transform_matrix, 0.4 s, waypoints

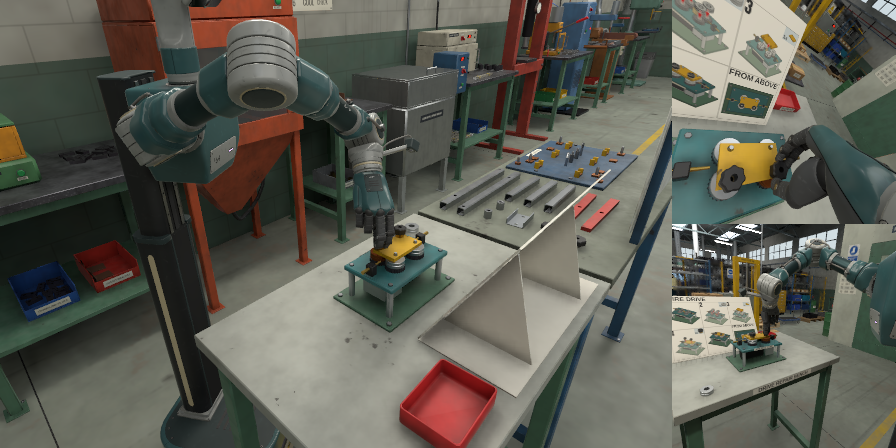R 504 -115 140, -2 1 -100, 36 -93 -2, 20, tips 15 29 124, 24 64 125, 6 62 125, -10 40 59, -21 39 53. Base. Camera 585 -860 566, -20 86 -46, 98 21 -3
matrix: 0.932 0.363 -0.020 0.504 0.363 -0.932 0.009 -0.115 -0.016 -0.016 -1.000 0.140; gripper: 0.020; thumb: 0.015 0.029 0.124; index: 0.024 0.064 0.125; middle: 0.006 0.062 0.125; ring: -0.010 0.040 0.059; little: -0.021 0.039 0.053
base: 0.000 0.000 0.000

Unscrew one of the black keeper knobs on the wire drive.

matrix: 0.270 0.963 -0.019 0.505 0.963 -0.270 0.010 -0.113 0.005 -0.021 -1.000 0.140; gripper: 0.005; thumb: 0.018 0.051 0.117; index: 0.022 0.053 0.122; middle: 0.006 0.052 0.121; ring: -0.011 0.041 0.057; little: -0.021 0.040 0.052
